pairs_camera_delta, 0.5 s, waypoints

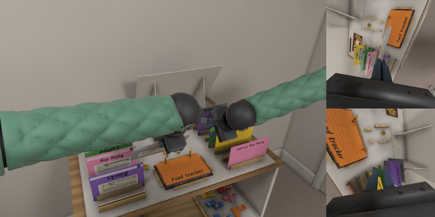R 177 81 903, -25 29 92, -27 -94 22, 16. L -2 102 728, -21 45 87, 32 87 -38, 3. Base. Camera 702, -1 -86 -52

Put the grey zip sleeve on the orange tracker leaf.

R: position x=+37 y=-93 z=+136 rotation rx=-27.4 ry=+5.7 rz=-9.2 | L: position x=+65 y=+39 z=+69 rotation rx=+31.7 ry=-6.6 rz=+10.9 grip=-3 | base forward=+0 left=+0 turn_left=+0.0
